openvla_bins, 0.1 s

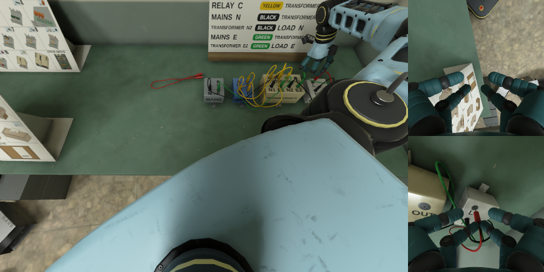R 472 -272 653, 31 56 77, 86 -50 2, 32, tips 19 -24 109, 19 24 109, -19 14 131, -19 -2 126. L -502 16 283, 0 38 92, -23 90 -37, 32, tips 19 24 109, 19 -24 109, -19 -17 131, -19 17 131. Base. Head -34 68. Camera 594, 0 -38 -93

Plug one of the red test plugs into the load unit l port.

128 128 129 128 128 128 74 128 128 128 128 128 128 128 128 128 128 128 128 128 128 128 128 128 128 73 128 128 128 128 128 128 128 128 128 128 128 128 128 128 128 128 128
